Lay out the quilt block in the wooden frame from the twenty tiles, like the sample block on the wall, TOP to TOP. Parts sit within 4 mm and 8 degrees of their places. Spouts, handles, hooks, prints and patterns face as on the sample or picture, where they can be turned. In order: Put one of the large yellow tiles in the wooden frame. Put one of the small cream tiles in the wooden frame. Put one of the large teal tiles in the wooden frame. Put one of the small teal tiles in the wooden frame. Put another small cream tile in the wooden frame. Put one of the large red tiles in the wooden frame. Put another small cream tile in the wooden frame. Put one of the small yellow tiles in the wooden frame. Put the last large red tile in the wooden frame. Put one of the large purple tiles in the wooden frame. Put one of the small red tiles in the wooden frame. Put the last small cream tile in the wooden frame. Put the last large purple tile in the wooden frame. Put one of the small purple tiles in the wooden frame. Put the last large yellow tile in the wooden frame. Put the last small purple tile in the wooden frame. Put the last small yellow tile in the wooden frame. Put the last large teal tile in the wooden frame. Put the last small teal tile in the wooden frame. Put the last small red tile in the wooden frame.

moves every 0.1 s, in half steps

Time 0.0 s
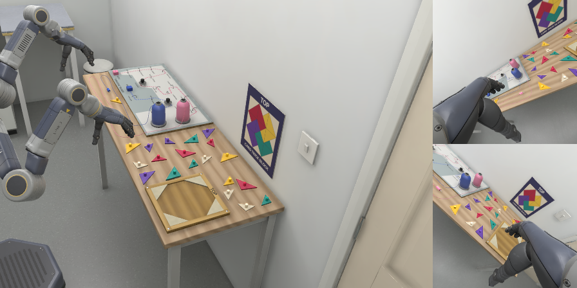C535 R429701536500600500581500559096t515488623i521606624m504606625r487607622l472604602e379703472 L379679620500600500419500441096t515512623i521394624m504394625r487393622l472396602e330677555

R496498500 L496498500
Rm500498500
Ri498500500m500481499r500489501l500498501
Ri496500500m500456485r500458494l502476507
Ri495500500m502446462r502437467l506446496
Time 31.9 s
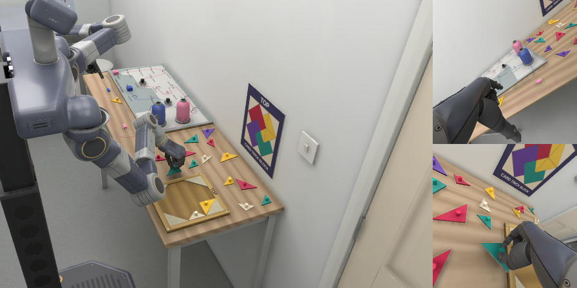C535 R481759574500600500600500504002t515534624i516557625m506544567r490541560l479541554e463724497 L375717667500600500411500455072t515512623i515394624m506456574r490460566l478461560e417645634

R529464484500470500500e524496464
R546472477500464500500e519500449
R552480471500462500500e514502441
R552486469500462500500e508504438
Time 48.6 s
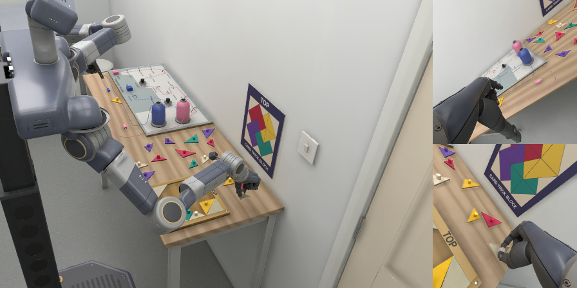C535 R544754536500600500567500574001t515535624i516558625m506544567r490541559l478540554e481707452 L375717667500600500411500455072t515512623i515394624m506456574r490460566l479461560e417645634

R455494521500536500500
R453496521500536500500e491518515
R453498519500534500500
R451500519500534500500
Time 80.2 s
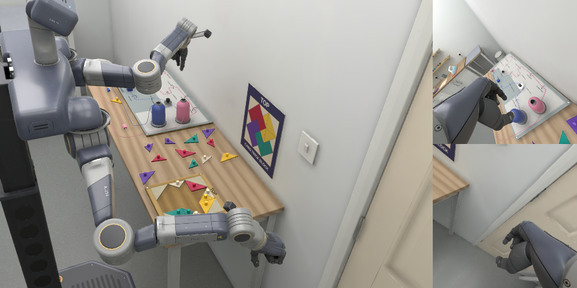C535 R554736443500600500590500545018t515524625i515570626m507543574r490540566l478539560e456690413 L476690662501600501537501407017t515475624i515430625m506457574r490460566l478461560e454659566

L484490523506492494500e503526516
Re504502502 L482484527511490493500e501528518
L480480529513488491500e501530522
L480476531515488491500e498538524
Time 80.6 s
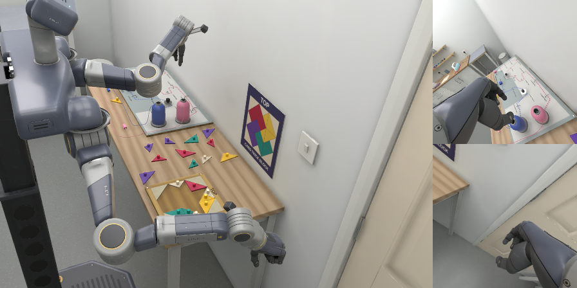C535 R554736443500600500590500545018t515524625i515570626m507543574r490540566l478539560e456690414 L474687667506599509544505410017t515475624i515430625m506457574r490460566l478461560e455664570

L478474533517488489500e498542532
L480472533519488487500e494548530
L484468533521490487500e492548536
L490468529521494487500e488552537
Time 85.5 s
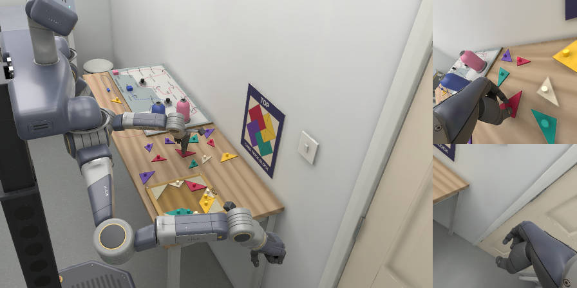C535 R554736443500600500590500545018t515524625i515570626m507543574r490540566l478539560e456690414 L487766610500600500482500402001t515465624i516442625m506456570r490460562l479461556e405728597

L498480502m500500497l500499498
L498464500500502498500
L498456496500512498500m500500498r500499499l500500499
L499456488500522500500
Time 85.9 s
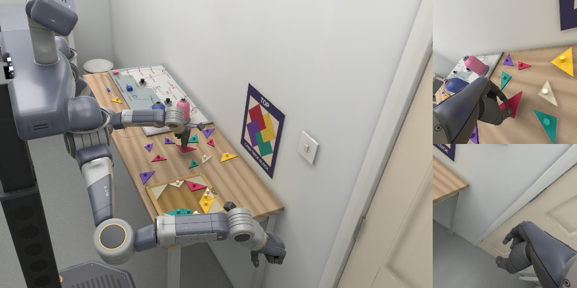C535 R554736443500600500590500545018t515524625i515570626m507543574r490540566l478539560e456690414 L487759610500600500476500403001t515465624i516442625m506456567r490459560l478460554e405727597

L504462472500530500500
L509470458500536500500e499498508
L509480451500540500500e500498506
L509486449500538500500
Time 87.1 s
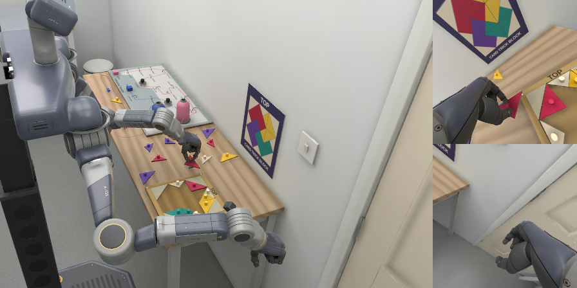C535 R554736443500600500590500545018t515524625i515570626m507543574r490540566l478539560e456690414 L495752576500600501411500454001t515465624i516442625m506456566r490458559l479460554e405727599

L510498445498538500500
L512500445498538500500
L512500445500538500500
L510500447500538498500
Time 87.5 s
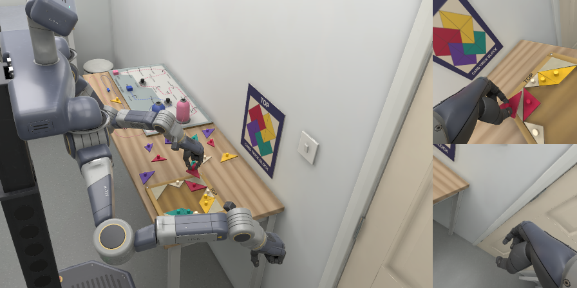C535 R554736443500600500590500545018t515524625i515570626m507543574r490540566l478539560e456690414 L498752564500600501402500481001t515465624i516442626m506456566r490458559l479460554e408725599

L510502447498538498500
L510504447498538500500e524484508
L510504447500538500500
L509508449500538500500
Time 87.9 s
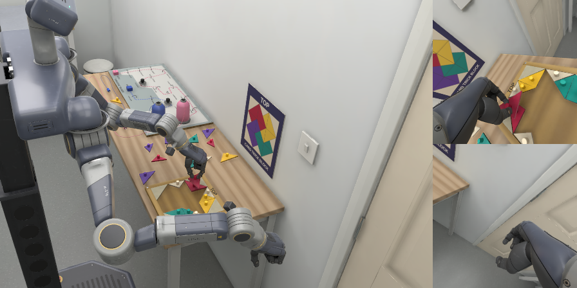C535 R554736443500600500590500545018t515524625i515570626m507543574r490540566l478539560e456690414 L501753552500600501401500511001t515465624i516442626m506456566r490458559l479460554e413723600

L509510454500534500500
L507512462498528498500
L504514476498522498500
L501514488500516500500
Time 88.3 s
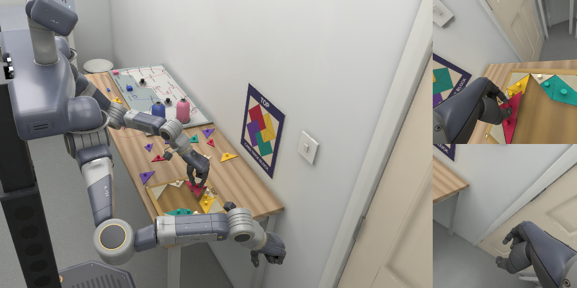C535 R554736443500600500590500545018t515524625i515570626m507543574r490540566l478539560e456690414 L503757545500600500405500530001t515465624i516442626m506456566r490458559l479460554e416721599

L498508496
hold
hold
hold
L498512500498500498500
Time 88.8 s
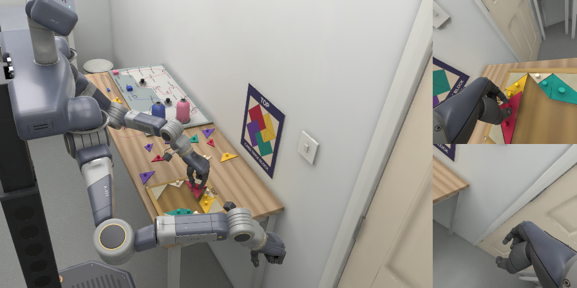C535 R554736443500600500590500545018t515524625i515570626m507543574r490540566l478539560e456690414 L503757544500600500405500532001t515465624i516442626m506456566r490458559l479460554e417721599

L498526498
L498530500
L498524502
L503514508
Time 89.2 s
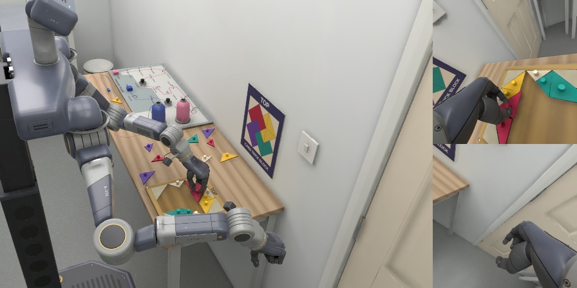C535 R554736443500600500590500545018t515524625i515570626m507543574r490540566l478539560e456690414 L503763544501600500405501532001t515465624i516442626m506456566r490458559l479460554e415722598

L507506513
L505500510
hold
hold
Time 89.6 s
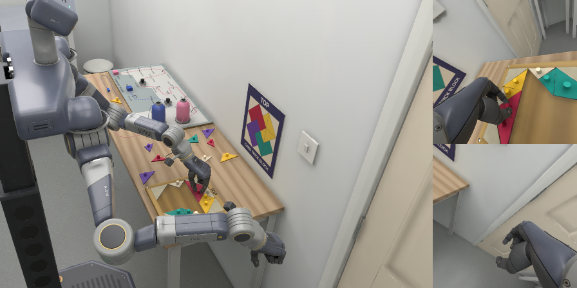C535 R554736443500600500590500545018t515524625i515570626m507543574r490540566l478539560e456690414 L505764546501600500405501532001t515465624i516442626m506456566r490458559l479460554e415722599

hold
L498500500t501497499i501503499
Lt501500500i500501500
Lt500502500i500498500
Lt500503500i500497500
Lt500504500i500496500
Lt500507500i499492500m500500502r500501502l500500501
L498482502t500508500i499491500m500499503r500501504l500500503
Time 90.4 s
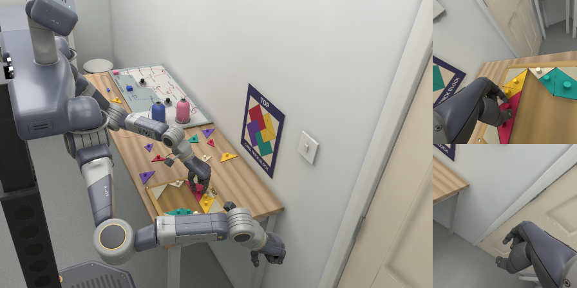C535 R554736443500600500590500545018t515524625i515570626m507543574r490540566l478539560e456690414 L505764546501600500405501532009t516470625i516437626m506456567r490458559l478460554e415722599

L498466504500498500500i499494500m500499504r500501505e509490511
L499454512498488500500m500499503r500501504l500500503e509490511
L498450524496478500500m500500502e506494506
L499456546496470500500m500500502r500500502e495498508
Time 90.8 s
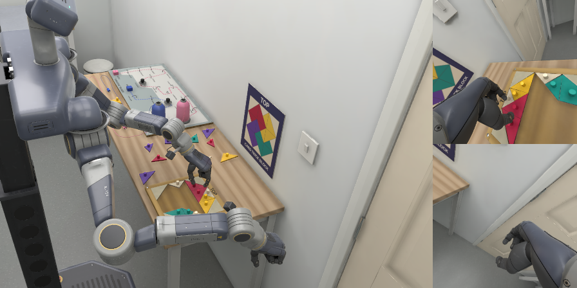C535 R554736443500600500590500545018t515524625i515570626m507543574r490540566l478539560e456690414 L505756548501600498403501524018t515476624i515430626m506455571r490460565l478460558e416721600

L502466564496466502500m500500502l500500501
L501478574496464502500m500500502l501501502
L503488578498464500500
L503496578496464500500m500500501
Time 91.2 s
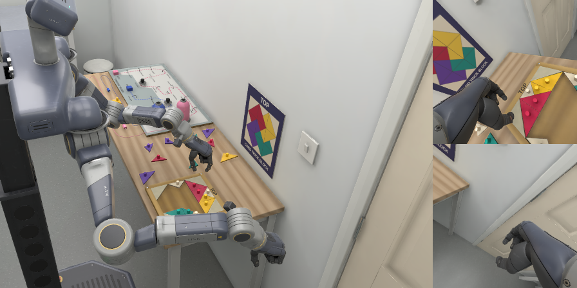C535 R554736443500600500590500545018t515524625i515570626m507543574r490540566l478539560e456690414 L506750563501600496400501497018t515476624i515430626m507456573r490459566l479461560e413722602

L501498578496464500500m500501501
L501498578496464500500
L503498578496466500500m500500501e491498509
L503500578498466500500e493496512
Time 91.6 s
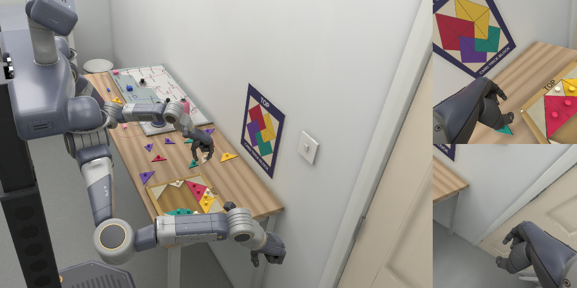C535 R554736443500600500590500545018t515524625i515570626m507543574r490540566l478539560e456690414 L507750580503600493404501471018t515476624i515430626m507457574r491459566l479461560e409723603

L501500578498464498500e495498510
L501500578496464498500
L503498578496464498500
L501498578498464498500
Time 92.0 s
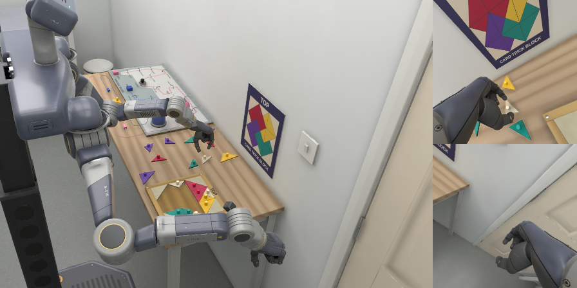C535 R554736443500600500590500545018t515524625i515570626m507543574r490540566l478539560e456690414 L508750597506599491416500446018t515476624i515430626m507456574r491459566l479461560e408722605

L501498578498464498500
L501498578498464498500
L503498576498466498500
L501500576498466498500
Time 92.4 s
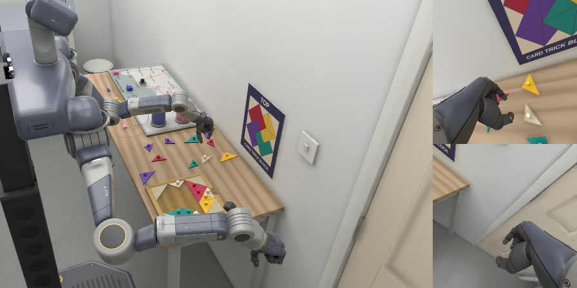C535 R554736443500600500590500545018t515524625i515570626m507543574r490540566l478539560e456690414 L509750614510599491433500425018t515476624i515430626m507456574r491459566l479461560e410721606

L501500578498464496500
L501500578498464496500e515482515
L501500576498464496500
L501502578498464496500
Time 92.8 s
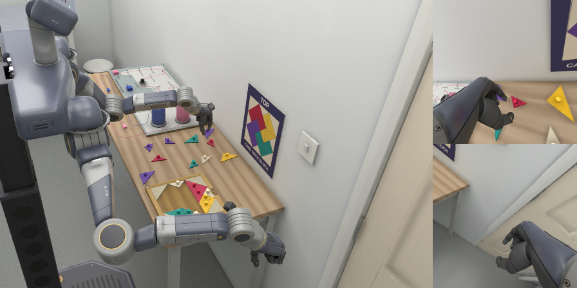C535 R554736443500600500590500545018t515524625i515570626m507543574r490540566l478539560e456690414 L510751631515599493456500410018t515476624i515430626m507456574r491459566l479461560e413718609

L501506576498464496500
L501510574500464496500
L501514572500466496500
L502522562500470496500
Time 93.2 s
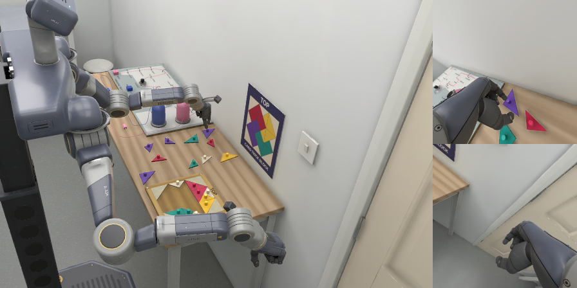C535 R554736443500600500590500545018t515524625i515570626m507543574r490540566l478539560e456690414 L511753648519598496481500402018t515476624i515430626m507456574r491459566l479461560e418713610

L499526548500474496500
L498528528500478498500
L497524514500484498500
L496514506
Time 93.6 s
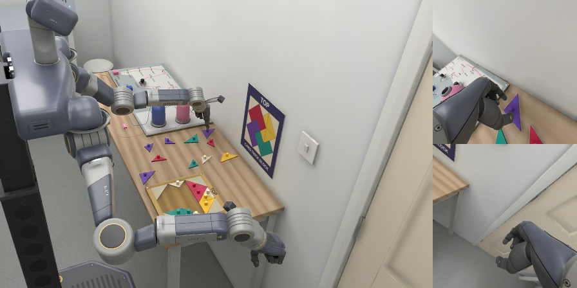C535 R554736443500600500590500545018t515524625i515570626m507543574r490540566l478539560e456690414 L511759655521598499498500400018t515476624i515430626m507456574r491459566l479461560e422710610

hold
hold
L498512500t500495500i500505500
L498526500t500488500i501513500
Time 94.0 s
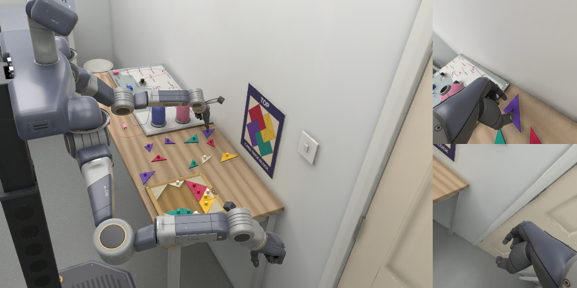C535 R554736443500600500590500545018t515524625i515570626m507543574r490540566l478539560e456690414 L511761655521598500498500400016t515475625i515431626m507456574r491459566l479461560e422710609

L496530500t500492500i501508500
L496524500t500494498i501506498m500500499r500500499l500500499
L496514500t499498500i500503500m499500500r499500500l500500499
Lt500499500i500503500
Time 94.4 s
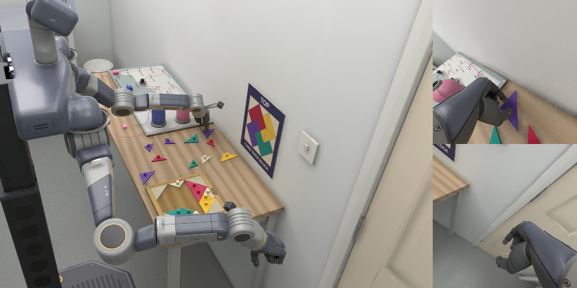C535 R554736443500600500590500545018t515524625i515570626m507543574r490540566l478539560e456690414 L511766655521598500498500400003t515466624i516441625m506456574r490460566l479461559e423711608

Lt501496499i501506498m500500498r500500498l500500498
Lm500500497r500500497l500500497
L498500500t501494498i501506498m500500497r500500497
Lm500500497r500500497l501499498
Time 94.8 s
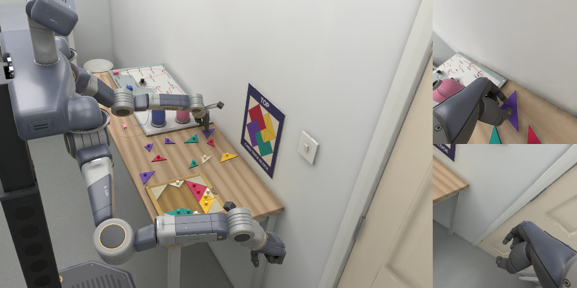C535 R554736443500600500590500545018t515524625i515570626m507543574r490540566l478539560e456690414 L511766655521598500498500400002t516466624i516443625m506456571r490460563l479461557e423711608

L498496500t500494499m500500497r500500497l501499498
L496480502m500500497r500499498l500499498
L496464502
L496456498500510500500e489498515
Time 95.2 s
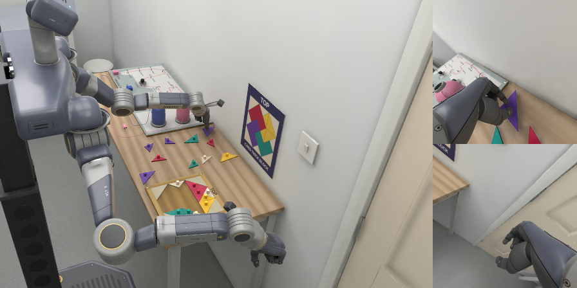C535 R554736443500600500590500545018t515524625i515570626m507543574r490540566l478539560e456690414 L511762655521598500498500400002t515466624i516443625m506456568r490459560l478459554e422710609

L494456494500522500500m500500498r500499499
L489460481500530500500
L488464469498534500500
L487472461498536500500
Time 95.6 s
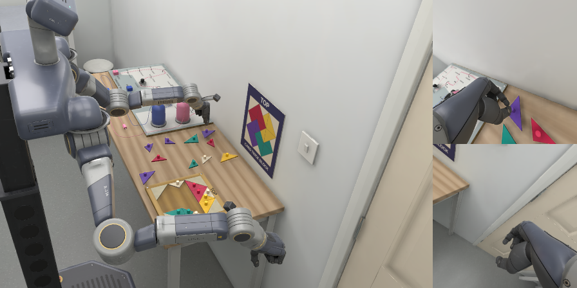C535 R554736443500600500590500545018t515524625i515570626m507543574r490540566l478539560e456690414 L510754651520598495478500402000t516461623i517448624m506456566r490458559l478459554e416714612

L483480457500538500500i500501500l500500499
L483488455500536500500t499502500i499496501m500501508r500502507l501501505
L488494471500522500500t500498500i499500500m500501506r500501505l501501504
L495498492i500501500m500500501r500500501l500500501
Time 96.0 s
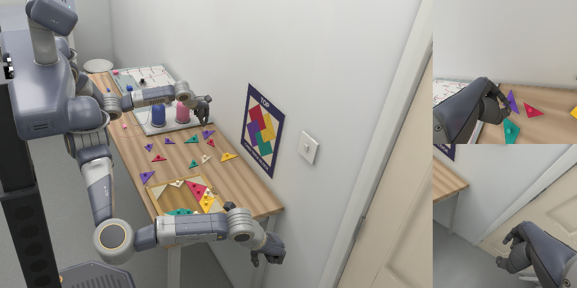C535 R554736443500600500590500545018t515524625i515570626m507543574r490540566l478539560e456690414 L507751642519598491456500410000t515462623i516446624m506457572r490460564l479461557e409718611

Lm500500497r500500497l500500498
L498500502t499505501i499494501m500500502r500500502l500500502
L498500504500496500500t499514501i498485501m500500502r500500502l500500502
L499504510500490500500t500515501i499485501m500500502r500500502l500500502
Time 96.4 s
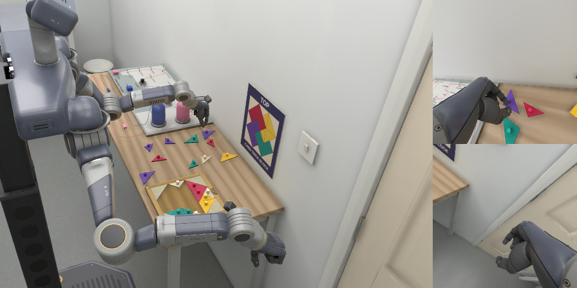C535 R554736443500600500590500545018t515524625i515570626m507543574r490540566l478539560e456690414 L507751642518598491456500410002t515466624i516441625m506457572r490460565l479460558e409718611

L503506516500482500500m500500502r500500502l500500501
L505510522500476500500
L506514528500470498500
L506518532500466498500
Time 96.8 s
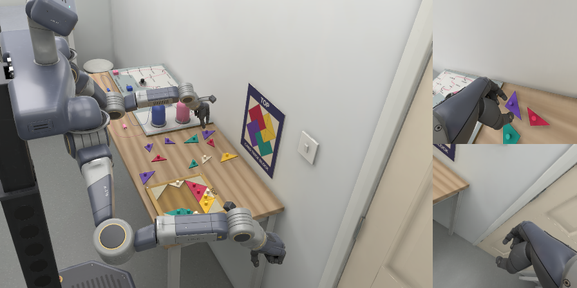C535 R554736443500600500590500545018t515524625i515570626m507543574r490540566l478539560e456690414 L509753647520598494473500404017t515476625i516431625m506457574r490460566l478460559e413716610

L506520526500468500500
L505522520500472500500
L501520512500478500500
L498514506500484500500
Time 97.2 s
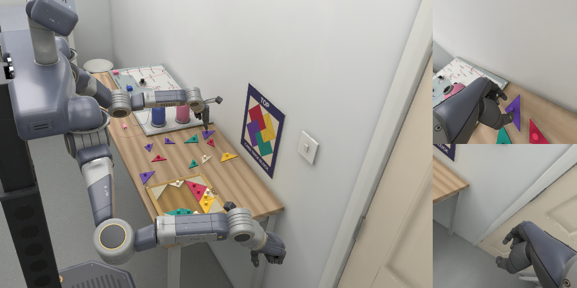C535 R554736443500600500590500545018t515524625i515570626m507543574r490540566l478539560e456690414 L510758652521598498494500400017t515476625i515431625m506457574r490460566l478460559e420713609

L496508502500490500500
hold
hold
L498514502502500500500t500497500i500502500
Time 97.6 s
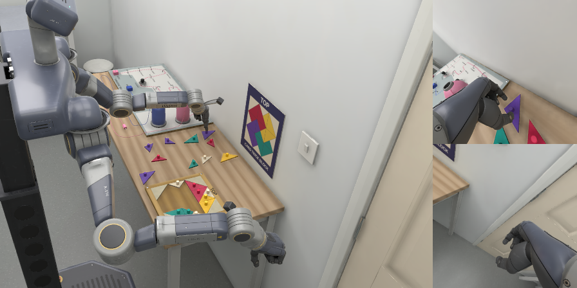C535 R554736443500600500590500545018t515524625i515570626m507543574r490540566l478539560e456690414 L510759652521598499498500400017t515476625i515431625m506457574r490460566l478460559e421712609

L498530502t500488500i500510500
L498532500t500494500i500506500
L498526500500500498500t500493498i500506498m500500499r500500498l501500499
L496514500t500497500i500504500m500500501r500500499l500501501
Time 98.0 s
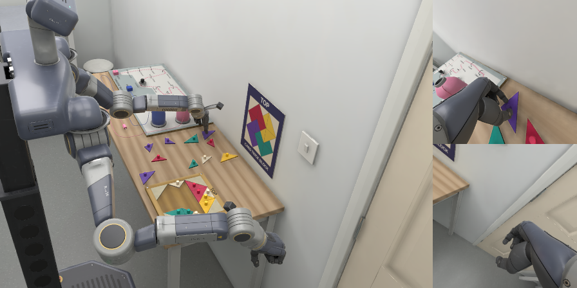C535 R554736443500600500590500545018t515524625i515570626m507543574r490540566l478539560e456690414 L510766652521598500498501400005t515467624i516439625m506457574r490460566l479460559e421713607

L496504500t500498500i500503500m500500501l500501500
Lt500496499i501504499m500500498r500500498l500500498
Li501504498m500500497r500500497
Lt500495499i501505499m500500497l501499497
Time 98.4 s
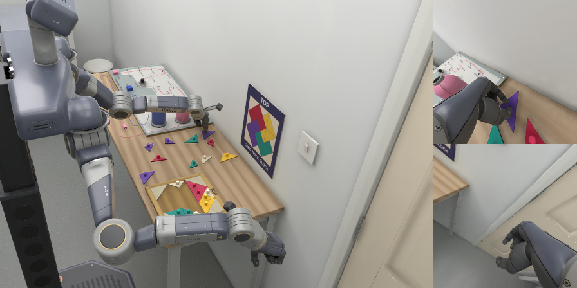C535 R554736443500600500590500545018t515524625i515570626m507543574r490540566l478539560e456690414 L510766652521598500498501400001t515465624i516441625m506456572r490460563l479461557e421713607

Lm500500497r500500497
L498496502m500500497l500499498
L498480502m500500497r500499498l500499498
L498464500t501494498m500500497r500499498
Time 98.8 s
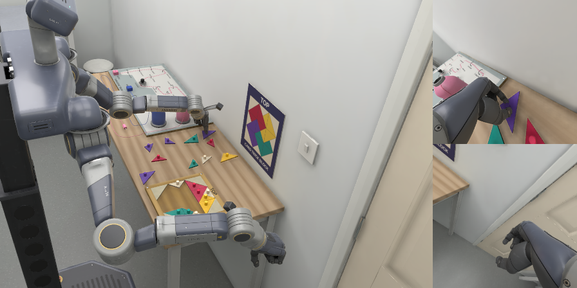C535 R554736443500600500590500545018t515524625i515570626m507543574r490540566l478539560e456690414 L510765652521598500498501400001t515465624i516442625m506456569r490459561l479460555e421713607

L496456498500510500500
L494456494500522500500
L489460481500530500500e471512514
L486462469500534500500e465516512
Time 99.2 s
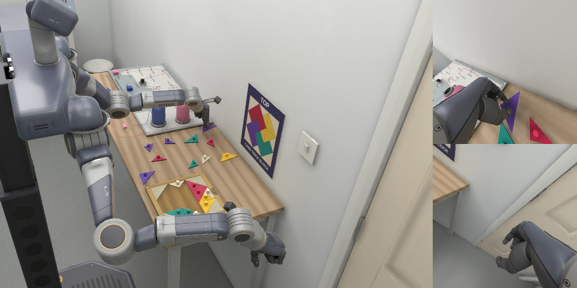C535 R554736443500600500590500545018t515524625i515570626m507543574r490540566l478539560e456690414 L510756650521598497484501401000t515464624i516441625m507456567r491459559l479459554e417714610

L485470461500536500500
L485478455500538500500
L483486453498538500500
L483492451498538500500
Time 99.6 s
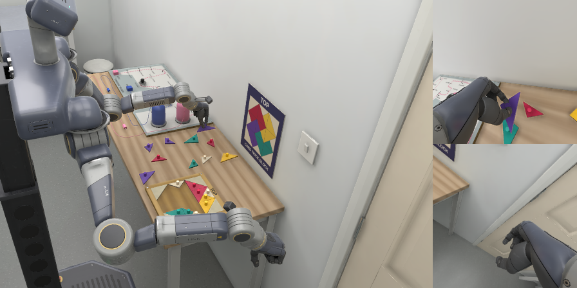C535 R554736443500600500590500545018t515524625i515570626m507543574r490540566l478539560e456690414 L507751640519598492458501409000t515464624i516441625m507456567r491459559l479459554e408719610

L481496451500536500500
L481496451500536500500
L483498451498538500500
L483498451498538500500
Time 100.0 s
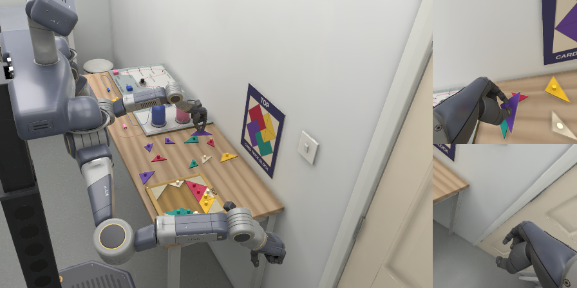C535 R554736443500600500590500545018t515524625i515570626m507543574r490540566l478539560e456690414 L503750629516598487434501425000t515464624i516441625m507456567r491459559l479459554e402724608

L481500451500536500500e476508500
L483500451500536500500
L483500451498538500500
L483498451498538500500
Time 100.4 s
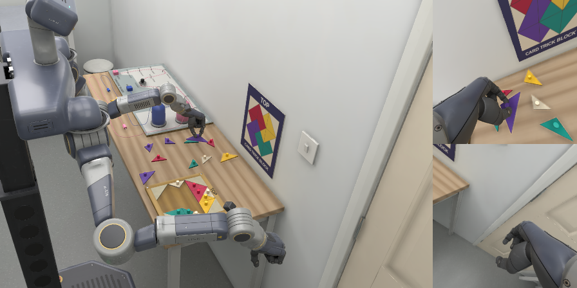C535 R554736443500600500590500545018t515524625i515570626m507543574r490540566l478539560e456690414 L500750617512598483416500446000t515464624i516441625m507456567r491459559l479459554e397726607

L481498451500536500500
L481500449500536500500t501495499i500506498
L483500451500536500500
L483500451498538500500
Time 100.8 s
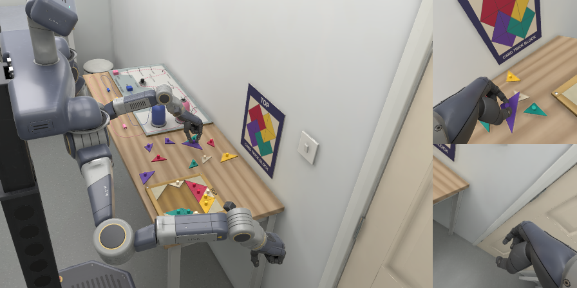C535 R554736443500600500590500545018t515524625i515570626m507543574r490540566l478539560e456690414 L496750606506598481404501471001t515465624i516442625m507456567r491459559l479459554e394727606

L483498449498538500500
L483498451500536500500
L481500451500536500500
L481500449498538500500
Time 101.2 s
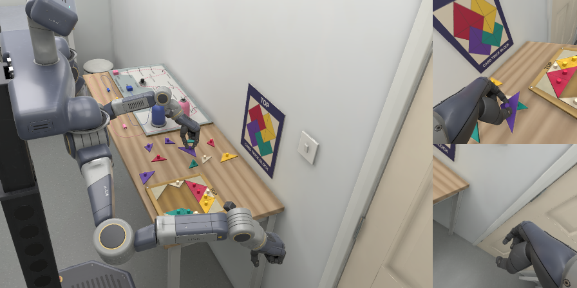C535 R554736443500600500590500545018t515524625i515570626m507543574r490540566l478539560e456690414 L493750595501598479400500499001t515465624i516442625m507456567r491459559l479459554e393727606

L483498449498538500500
L483498451500536500500
L483498451500536500500e511490513
L483498449500538500500
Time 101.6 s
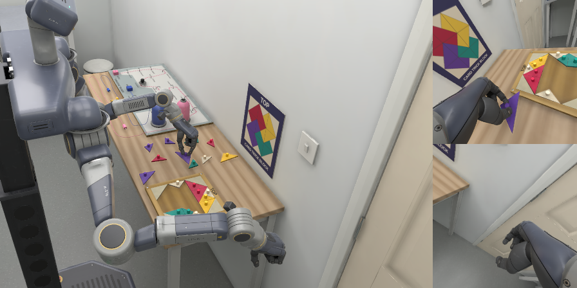C535 R554736443500600500590500545018t515524625i515570626m507543574r490540566l478539560e456690414 L489750584495598480404500527001t515465624i516442625m507456567r491459559l479459554e395726607

L481500449500538500500
L481500449500536500500
L481500449500536502500
L483498449498536500500
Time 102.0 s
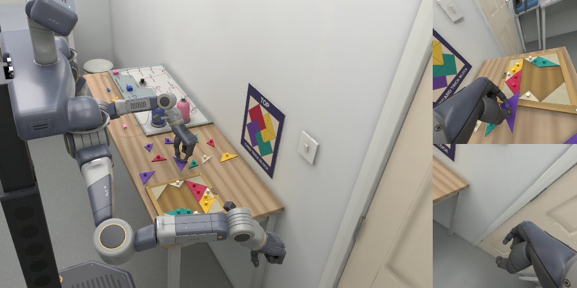C535 R554736443500600500590500545018t515524625i515570626m507543574r490540566l478539560e456690414 L486750572489598483415500553001t515465624i516442625m507456567r491459559l479459554e398725608

L483498449498536500500
L483500449500536500500
L481502449500538500500
L481502449500538500500
